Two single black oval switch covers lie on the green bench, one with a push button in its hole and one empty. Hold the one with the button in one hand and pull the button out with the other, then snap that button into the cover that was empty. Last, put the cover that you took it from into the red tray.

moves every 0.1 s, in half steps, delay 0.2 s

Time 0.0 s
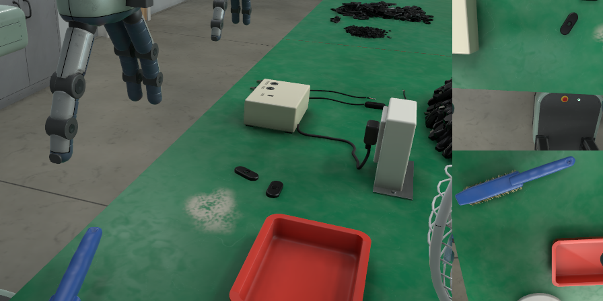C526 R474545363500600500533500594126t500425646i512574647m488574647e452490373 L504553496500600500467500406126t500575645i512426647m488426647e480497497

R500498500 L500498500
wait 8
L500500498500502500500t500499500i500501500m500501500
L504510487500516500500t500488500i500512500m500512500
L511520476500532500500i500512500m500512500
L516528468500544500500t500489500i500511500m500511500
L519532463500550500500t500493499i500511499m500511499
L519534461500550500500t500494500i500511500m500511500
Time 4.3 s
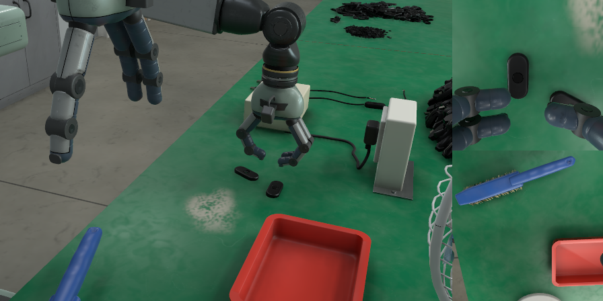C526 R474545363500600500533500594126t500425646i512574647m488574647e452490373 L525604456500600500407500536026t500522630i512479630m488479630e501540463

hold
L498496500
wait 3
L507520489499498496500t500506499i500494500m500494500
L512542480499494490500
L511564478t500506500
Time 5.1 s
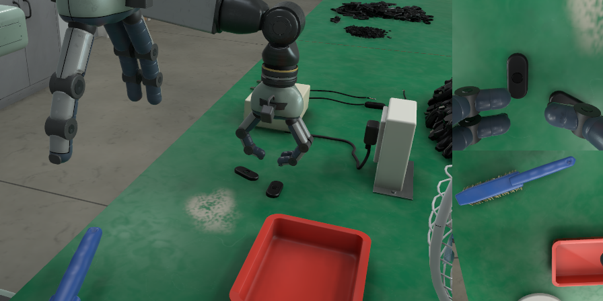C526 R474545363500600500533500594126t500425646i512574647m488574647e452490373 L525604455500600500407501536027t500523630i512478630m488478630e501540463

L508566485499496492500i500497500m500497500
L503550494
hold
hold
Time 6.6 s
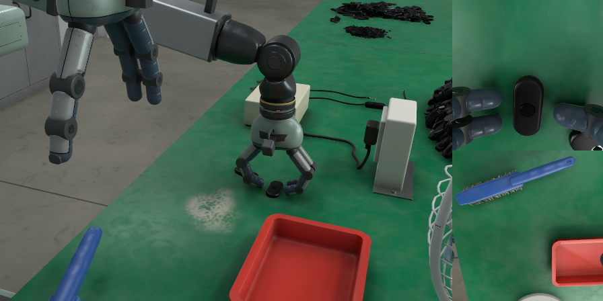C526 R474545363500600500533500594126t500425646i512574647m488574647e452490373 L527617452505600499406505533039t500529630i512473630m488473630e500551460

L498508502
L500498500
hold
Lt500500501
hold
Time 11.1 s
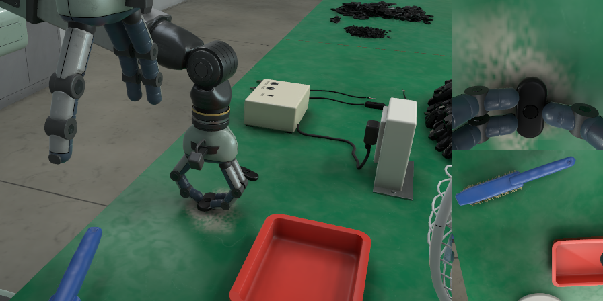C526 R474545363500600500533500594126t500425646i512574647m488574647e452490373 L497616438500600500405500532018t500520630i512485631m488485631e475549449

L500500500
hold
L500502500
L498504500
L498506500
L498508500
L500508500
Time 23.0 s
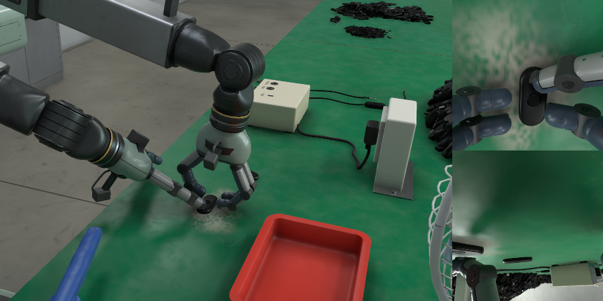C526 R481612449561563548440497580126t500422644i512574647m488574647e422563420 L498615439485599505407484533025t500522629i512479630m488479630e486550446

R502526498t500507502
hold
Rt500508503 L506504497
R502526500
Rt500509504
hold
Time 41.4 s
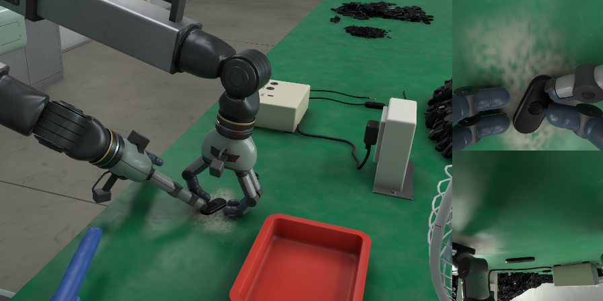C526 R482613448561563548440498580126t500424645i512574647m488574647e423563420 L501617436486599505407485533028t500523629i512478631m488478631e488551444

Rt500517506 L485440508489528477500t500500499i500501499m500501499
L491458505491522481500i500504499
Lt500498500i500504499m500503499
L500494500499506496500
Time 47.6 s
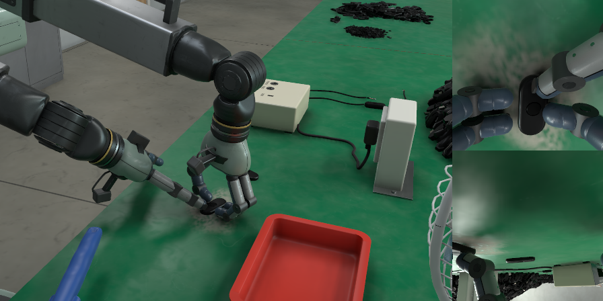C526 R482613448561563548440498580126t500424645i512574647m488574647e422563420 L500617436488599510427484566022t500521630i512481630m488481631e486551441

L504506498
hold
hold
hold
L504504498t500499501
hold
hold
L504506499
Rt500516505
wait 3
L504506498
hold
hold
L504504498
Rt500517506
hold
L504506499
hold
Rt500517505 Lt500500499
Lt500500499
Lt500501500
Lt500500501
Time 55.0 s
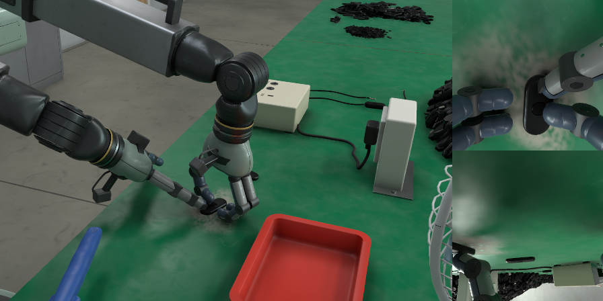C526 R482613448561563548440498580126t500424645i512574647m488574647e422563420 L501617435488599510427484566023t500521630i512481630m488481631e487551440

hold
hold
Lt500496499
hold
hold
hold
L505506495
L507504495t500496498
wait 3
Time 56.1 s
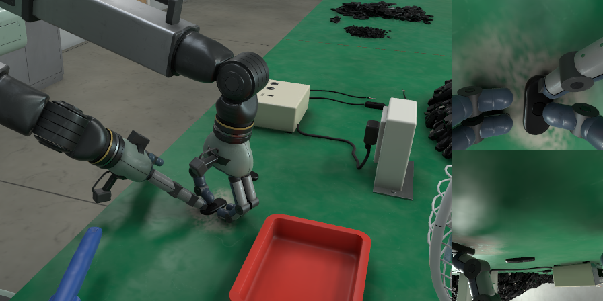C526 R482613448561563548440498580126t500424645i512574647m488574647e423563420 L501617435488599510427484566023t500521630i512481630m488481631e487551440

Lt500495498
L506506497
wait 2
L507504495
Lt500494498
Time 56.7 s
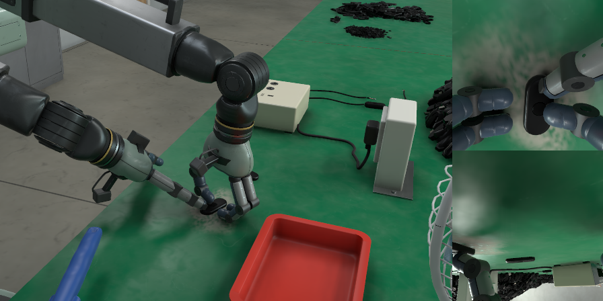C526 R482613448561563548440498580126t500424645i512574647m488574647e423563420 L501617435488599510427484566023t500521629i512481630m488481631e487552440

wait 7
Rt500518506 L507504495
Lt500493497
hold
hold
hold
hold
Lt500492497
hold
hold
L509504493
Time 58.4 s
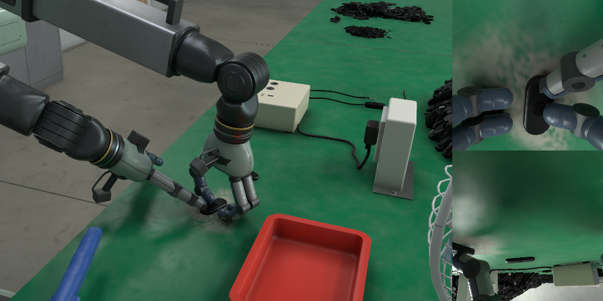C526 R482613448561563548440498580126t500424645i512574647m488574647e423563420 L501617435488599510427484566023t500521630i512481630m488481631e488552440

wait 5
Lt500491496
hold
hold
hold
L509502493
Lt500491495
hold
hold
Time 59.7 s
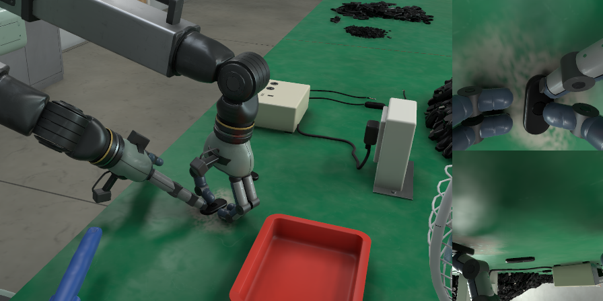C526 R482613448561563548440498580126t500424645i512574647m488574647e423563420 L501617435488599510427484566023t500521630i512481630m488481631e488551439

hold
hold
Lt500490495
Rt500518505
Lt500490494
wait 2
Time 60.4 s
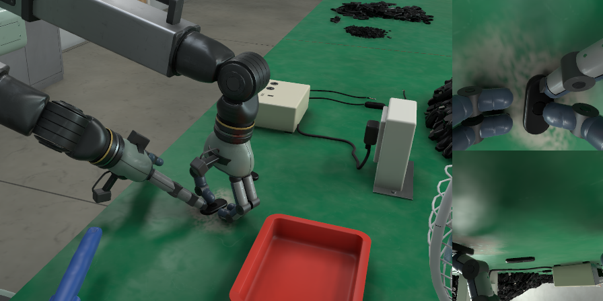C526 R482613448561563548440498580126t500424645i512574647m488574647e423563420 L501617435488599510427484566023t500521630i512481630m488481631e488551439

hold
hold
Rt500519506
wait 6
Rt500520506 Lt500491495
hold
hold
Rt500520507
L509500493
hold
hold
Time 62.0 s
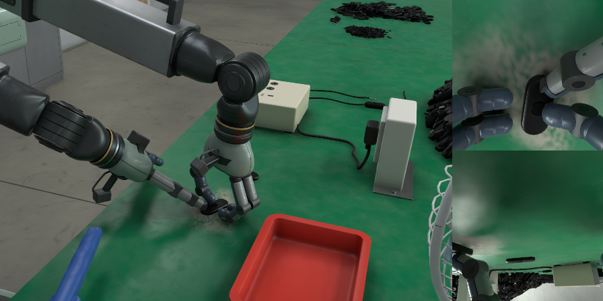C526 R482613448561563548440498580126t500424645i512574647m488574647e423563420 L501617435488599510427484566022t500520629i512481630m488481631e488551439

hold
hold
Rt500519506
Lt500492495
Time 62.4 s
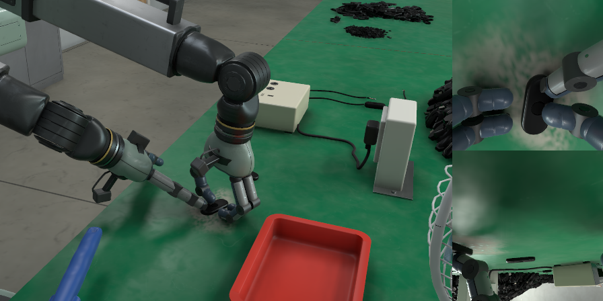C526 R482613448561563548440498580126t500424645i512574647m488574647e422563420 L501617435488599510427484566022t500520630i512481630m488481631e488551439

hold
hold
Rt500519505
hold
Rt500518505
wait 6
L509498493
hold
hold
hold
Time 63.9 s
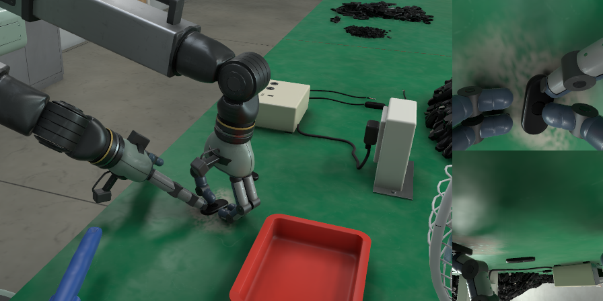C526 R482613448561563548440498580126t500424645i512574647m488574647e423563420 L501617435488599510427484566022t500520630i512481630m488481631e488551439

Lt500502501
Rt500518506 Lt500506504
Lt500507504
hold
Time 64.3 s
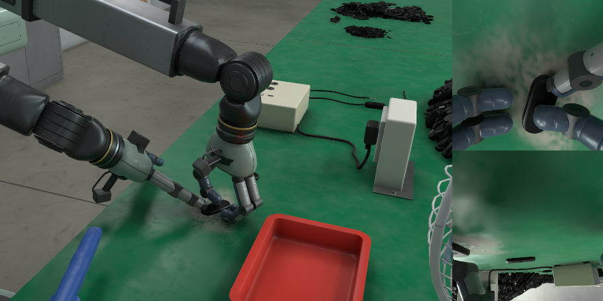C526 R482613448561563548440498580126t500424645i512574647m488574647e422563420 L502616434488599510427484566016t500514626i512481630m488481631e488551439

hold
hold
L502498500
L502494500
L502490500
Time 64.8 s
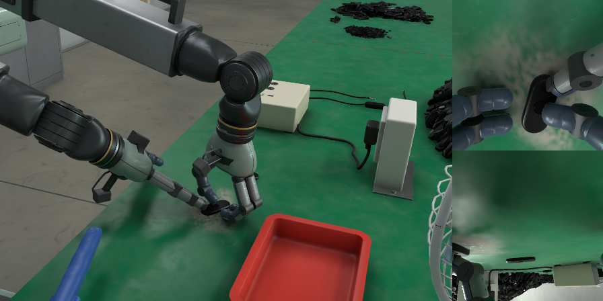C526 R482613448562563547440498580126t500424646i512574647m488574647e422563420 L502616434488599510427484566022t500520629i512481630m488481631e488551439

L502490500
Rt500517505 L502492500
hold
hold
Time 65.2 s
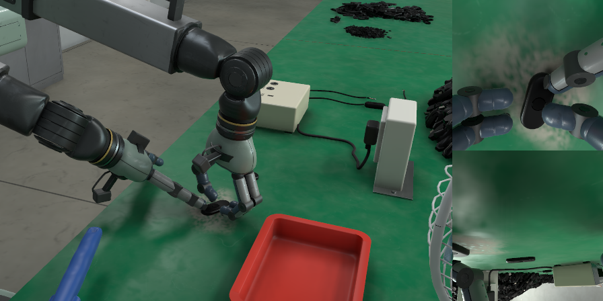C526 R482613448561563548440498580126t500424645i512574647m488574647e422563420 L502615434488599510427484566022t500520629i512481630m488481631e488550439

hold
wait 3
L499492504495506493500t500505500i500496500m500496500
L495484509488512487500
L490476513484518482500m500496500
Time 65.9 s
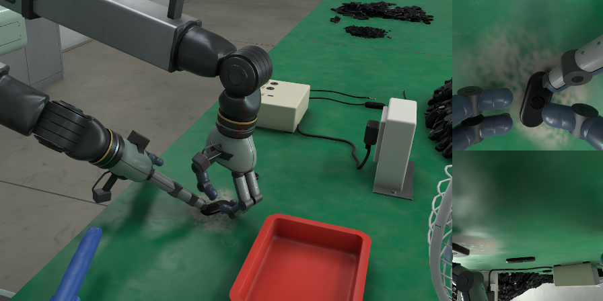C526 R482613448561563548440498580126t500424645i512574647m488574647e422563420 L502614434488599510427484567022t500520629i512481630m488481631e488549439

L490476513482520482500
L491484511486516488500
L497492506493508493500
hold
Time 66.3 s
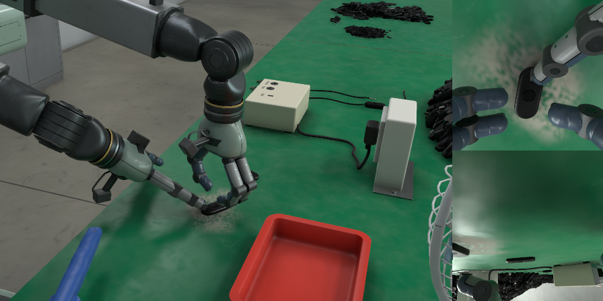C526 R482613448561563548440498580126t500424645i512574647m488574647e422563420 L500610436499600501434498575031t500525629i512477630m488477631e479545446

hold
hold
L508520501500510500500t500494500i500505500m500505500
L512538502500518502500
L512538502m500505500
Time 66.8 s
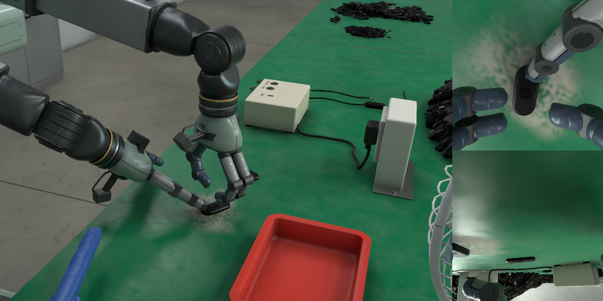C526 R482613448561563548440498580126t500424645i512574647m488574647e422563420 L500610436500600500434500576031t500525629i512477630m488477631e478545447

Lt500499499i500501499m500501499
L506508499498504500500t500496498i500504498m500504498
Lt500501500i500501500m500501500
L502502500t500497499i500504499m500505499
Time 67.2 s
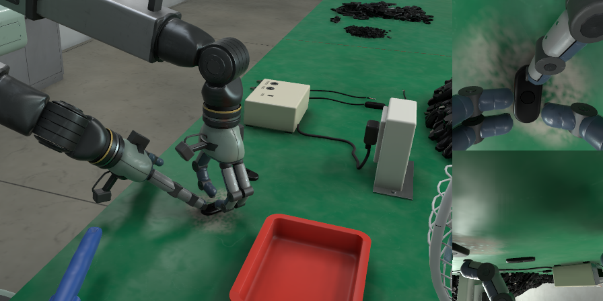C526 R482613448561563548440498580126t500424645i512574647m488574647e422563420 L501615437500600500440500580021t500519629i512481630m488481631e480548447

L502502500500500500500t500500501i500500501m500501501
Lt500500501i500499501m500499501
hold
hold
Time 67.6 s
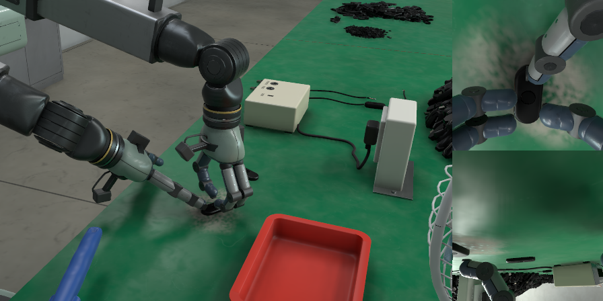C526 R482613448561563548440498580126t500424645i512574647m488574647e422563420 L501615437500600500441500581018t500518629i512483630m488483630e480549448

L502506498
L502508498
L502508498
Rt500516506 L502506500
hold
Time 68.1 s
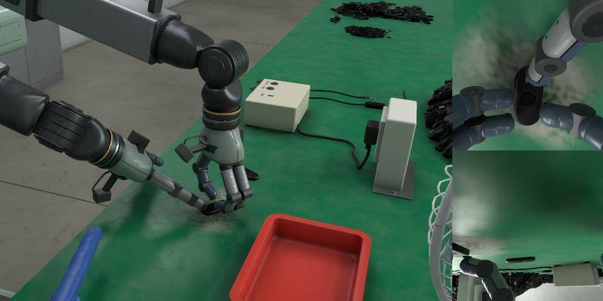C526 R482613448561563548440498580126t500424645i512574647m488574647e422563420 L501615436500600500441500581018t500518629i512483630m488483631e480549447

hold
hold
Rt500516505 Lt500493507i500507502
Lt500491505
Lt500490503i500507502
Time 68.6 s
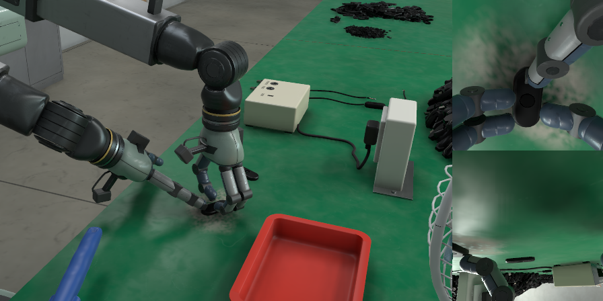C526 R482613448561563548440498580126t500424646i512574647m488574647e422563420 L501616437500600500441500581018t500518629i512483630m488482631e480550447

Lt500486498i500507502
Lt500484495i500507502
L507506493500500500500t500482492i500507502
Rt500517505 Lt500482491i500508501
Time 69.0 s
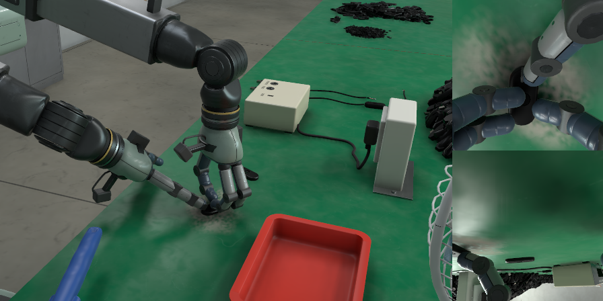C526 R482613448561563548440498580126t500423645i512574647m488574647e423563420 L501615437500600500441500581008t500512636i512491634m488482631e480549448

Lt500482490i500507501
R501530504 Lt500483490i500508501
L504506498t500485493i500509498
Lt500489497i500510497
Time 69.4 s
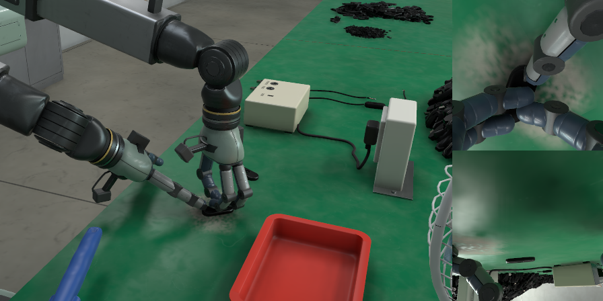C526 R482613448561563548440498580126t500423645i512574647m488574647e423563420 L501615437500600500441500581000t500500632i512497634m488482631e480549447

Lt500492498i500511496
Lt500495499
Rt500517506 Li500511495
L502500500i500511495
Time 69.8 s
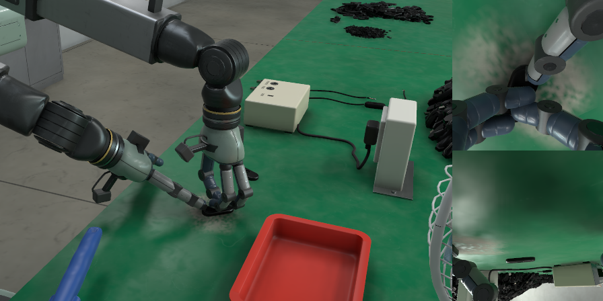C526 R482613448562563547440498580126t500423645i512574647m488574647e422563420 L501615437500600500441500581000t500496633i512498635m488482631e480549447

Rt500518506 L502488500
L502472500
L502460498i500512493
L504462498
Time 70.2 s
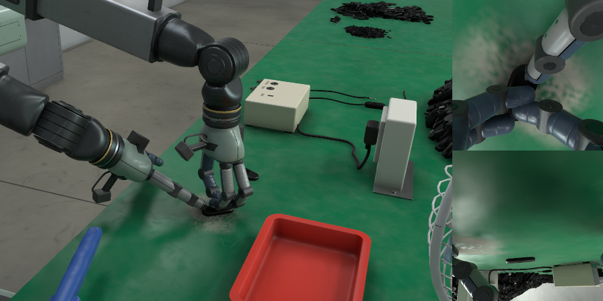C526 R482613448562563547440498580126t500423645i512574647m488574647e422563420 L501614437500600500441500581000t500497635i512498637m488482631e480548447

hold
L504492499
hold
hold
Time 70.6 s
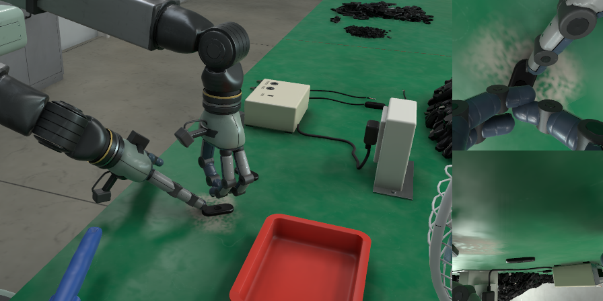C526 R482613448562563547440498580126t500423645i512574647m488574647e422563420 L501608436500600500441500581000t500497635i512498637m488482631e480543447

Lt500505496i500499494m500507500
Lt500527496i500478497m500495500
Li500480496m500493500
Lt500522499i500483498
Lt500511499i500490497
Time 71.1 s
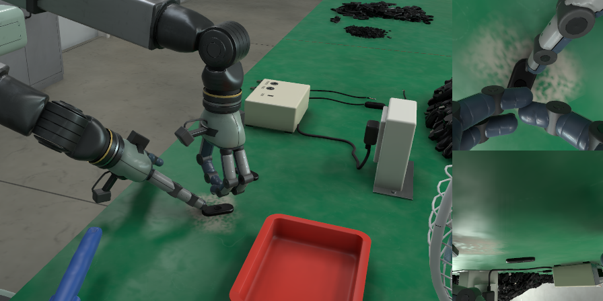C526 R482613448562563547440498580126t500423645i512574647m488574647e422563420 L501608437500600500441500581015t500515631i512485633m488481631e480543447

Li500495498
hold
Lt500501500
Rt500519506 Lt500499500i500501500
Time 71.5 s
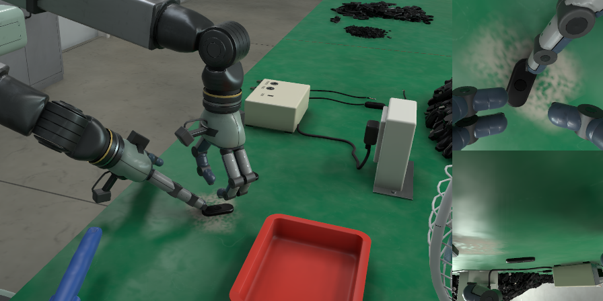C526 R482613448562563547440498580126t500423645i512574647m488574647e422563420 L501608437500600500441500581032t500526630i512476631m488476631e480543447

Li500501500
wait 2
L505528493500494500500t500495500i500505500m500505500
L509552489500490500500
L509552489i500505500m500505500
L507534493t500497500i500505500m500505500
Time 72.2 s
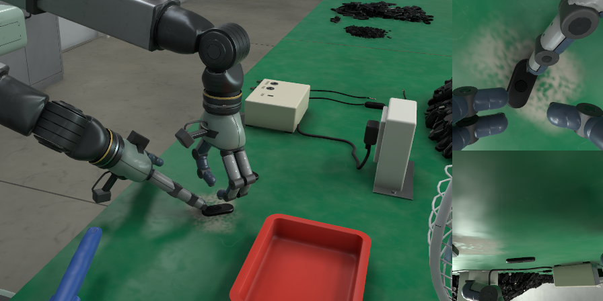C526 R482613448562563547440498580126t500424645i512574647m488574647e422563420 L501610436500600500440500580027t500523630i512479631m488478631e480544447

Lt500497499i500505500m500505500
Rt500519505
Lt500497500
Lt500500499i500501499m500502499
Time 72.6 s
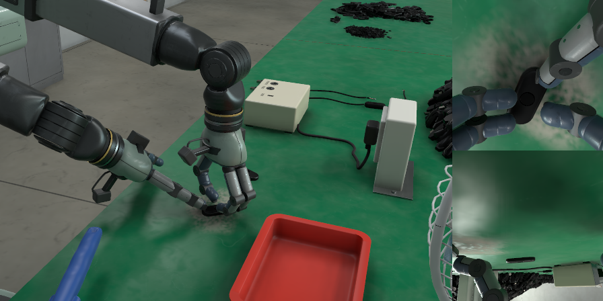C526 R482613448562563547440498580126t500424645i512574647m488574647e422563420 L502615435500600500437500578016t500518630i512485631m488485631e481549446

Lt500496498i500504498m500504498
Rt500519506 Lt500499499i500501499m500502499
Lt500497499i500503499m500503499
Lt500500501i500498501m500498501
hold
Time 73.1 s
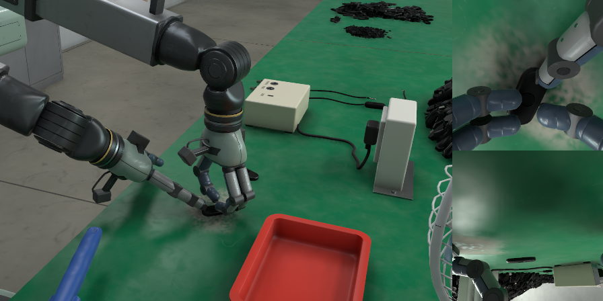C526 R482613448562563547440498580126t500424645i512574646m488574647e422563420 L502615435500600500437500578010t500515628i512488629m488488629e481549446

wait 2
L502502498
Rt500520506
L504506498
Ri500499501 L504508498
L504510499
L502510500
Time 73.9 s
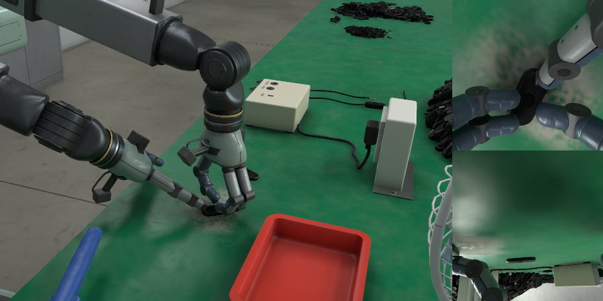C526 R482613448562563547440498580126t500424645i512574646m488574647e422563420 L502616435500600500437500578012t500515629i512486630m488486630e481550446

Rt500520507 L502512500
L502512500
Ri500499500 L502502500
Rt500520506
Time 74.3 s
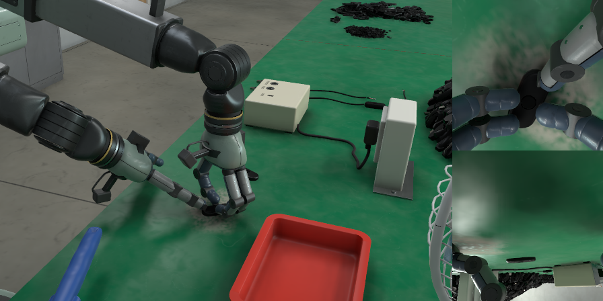C526 R482613448562563547440498580126t500424645i512574647m488574647e422563420 L502616435500600500437500578012t500515629i512486630m488486630e481550446

Lt500501501i500500501m500499502
Ri500499500 Lt500500501
Rt500519506 L504502499
hold
R499530506 L504504499
L504506499
Rt500518505 L504508499
Ri500499500
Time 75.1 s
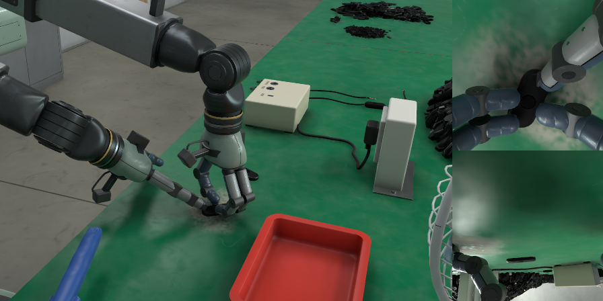C526 R482613448562563547440498580126t500424645i512574647m488574647e422563420 L502616435500600500437500578012t500515629i512486631m488486630e481550446

hold
L502508500
L502510500
Lt500501500i500499500
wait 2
Lt500496501i500504501m500504501
hold
Lt500498501i500504501m500504501
Lt500501500i500500499m500505500
L504512499m500505500
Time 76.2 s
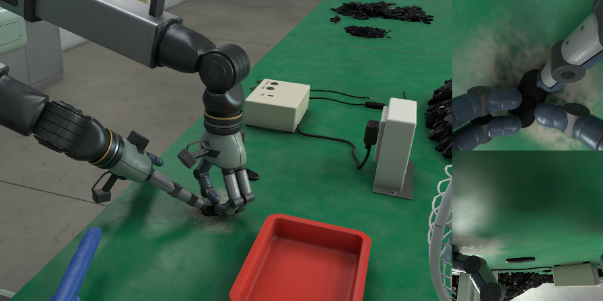C526 R482613448562563547440498580126t500424645i512574646m488574647e422563420 L502616435501600500437501578009t500514630i512487631m488489630e481550446

Ri500500501 Lm500505500
Lt500499500i500501500m500499501
L502508500t500497499i500503500m500499500
hold
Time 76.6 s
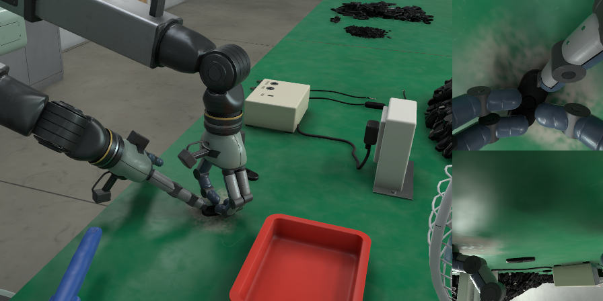C526 R482613448562563547440498580126t500424645i512574646m488574647e422563420 L502616435500600500437500578007t500514629i512487630m488494629e481550446

L502510500
hold
hold
Ri500500499
hold
L504510499502500502500
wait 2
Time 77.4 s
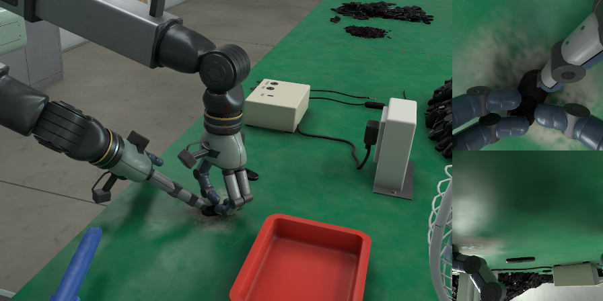C526 R482613448562563548440498580126t500424645i512574646m488574647e422563420 L502616435500600500437500578006t500514628i512487630m488494629e481550446

hold
Li500504499
hold
hold
hold
Ri500501500
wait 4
Ri500499501
hold
hold
hold
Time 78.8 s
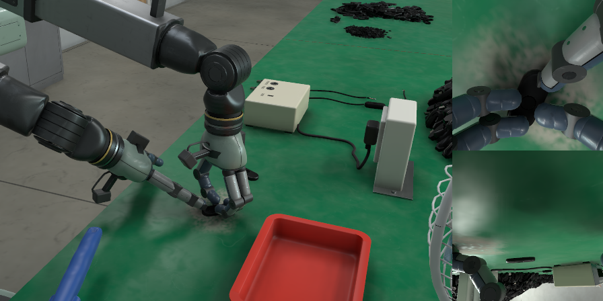C526 R482613448561563548440498580126t500424645i512574647m488574647e422563420 L502617435500600500437500578006t500514628i512487630m488494629e481550445

L502512500
hold
Ri500499500
hold
hold
L504506499
L504508499
Rt500519506i500499500 L504510499
hold
hold
hold
hold
hold
L502508500
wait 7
Ri500499501
hold
hold
hold
hold
L502506500
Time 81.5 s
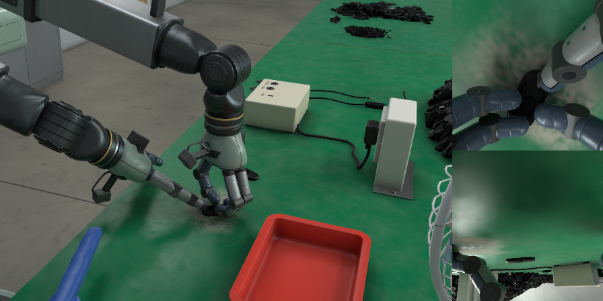C526 R482613448562563548440498580126t500424645i512574647m488574647e422563420 L502616435500600500437500578006t500514629i512487630m488494629e481550445

Ri500499500
hold
hold
hold
hold
hold
hold
L504504499
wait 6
L502504500
hold
hold
Lt500497499
hold
hold
hold
L504502499
hold
hold
hold
hold
Lt500498500i500502500m500501500
L502502500t500498500i500502500m500502500
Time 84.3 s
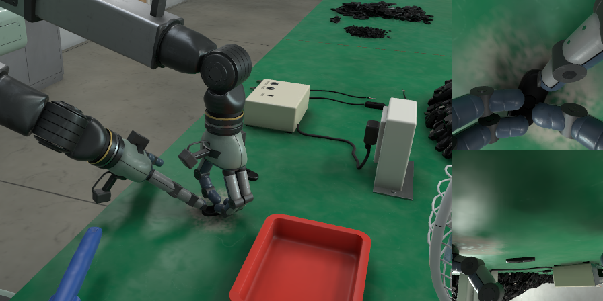C526 R482613448562563547440498580126t500424645i512574647m488574647e422563420 L502616435500600501437499578003t500512628i512490629m488494629e481550445

Lt500497499i500502500m500503499
Lt500497498i500503499m500503499
Lt500496498i500503499m500503499
L504494499500504500500t500498499
L508474501500514500500t500505501i500494501m500493501
L510458503498522500500t500516504i500484502m500482502
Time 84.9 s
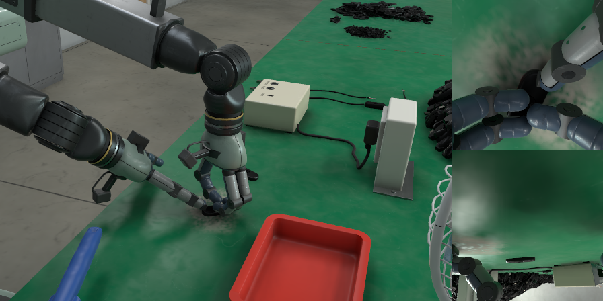C526 R482613448562563547440498580126t500424645i512574647m488574647e422563420 L502616435500600501437499578000t500508627i512493629m488497629e481550445

L508464503t500521504i500480502m500477502
L506480501500510500500t500517503i500483501m500481501
hold
hold
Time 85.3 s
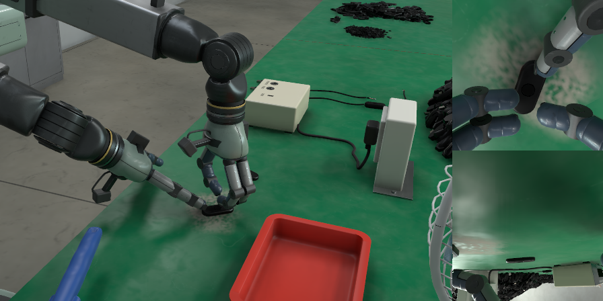C526 R482613448562563547440498580126t500424645i512574647m488574647e422563420 L503611435500600500444500583020t500520630i512482630m488483630e481546446

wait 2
Rt500520506 Lt500500499
hold
Ri500500501
hold
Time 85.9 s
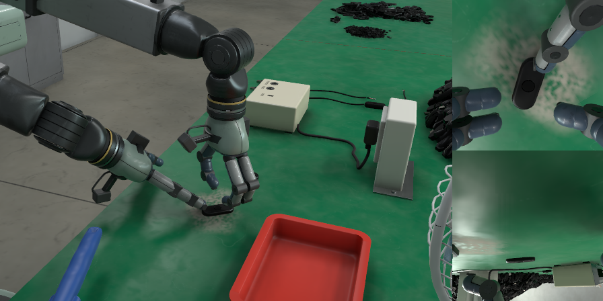C526 R482613448562563547440498580126t500424645i512574647m488574647e422563420 L503610435500600500445500584040t500529630i512472630m488472630e481545446

hold
Ri500499500 L498514496500506502500
L495528495498512502500
Ri500499499 L493538493498514502500
L495540495498512500500
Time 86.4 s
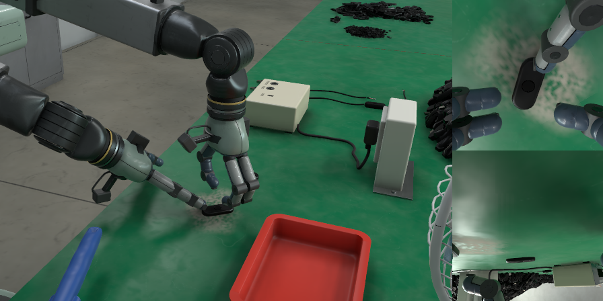C526 R482613448562563548440498580126t500424645i512574647m488574647e422563420 L503611435500600500447500585040t500529630i512472630m488472630e481546446

L498530496
Rt500519506
hold
hold
